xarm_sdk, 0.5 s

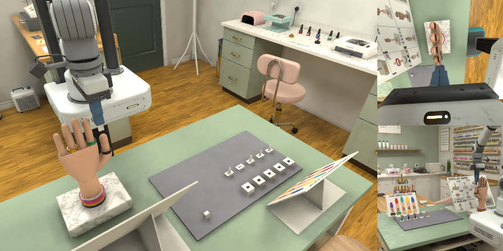R 441 -86 1135, 0 0 -100, -100 1 0, 0. Base. Camera 975 -214 1478, -66 48 -58, 59 81 0
arm.set_servo_cartesian([440.7, -85.9, 1135.1, -179.9, 0.1, -90.7])
arm.set_gripper_position(4)
base.move(0.0, 0.0, 0.0)

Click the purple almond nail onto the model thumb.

arm.set_servo_cartesian([441.0, -87.7, 1131.2, -180.0, -0.1, -90.7])
